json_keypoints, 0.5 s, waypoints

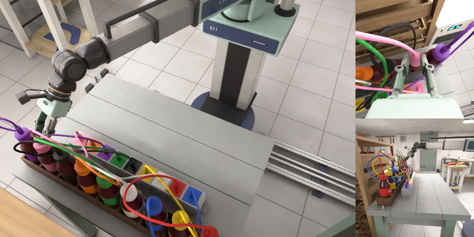R 922 -274 1007, 69 -16 -71, -22 -97 0, 27. Base. Camera 1108 287 1666, -52 -29 -80, -48 88 -1
{"arm": {"points": [839.2, -254.6, 1092.5, 926.9, -250.7, 1007.4, 916.3, -296.4, 1007.4]}, "base": [0.0, 0.0, 0.000]}

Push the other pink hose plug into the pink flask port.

{"arm": {"points": [761.3, -237.2, 1123.3, 848.9, -233.2, 1038.1, 838.4, -278.8, 1038.0]}, "base": [0.0, 0.1, 0.000]}
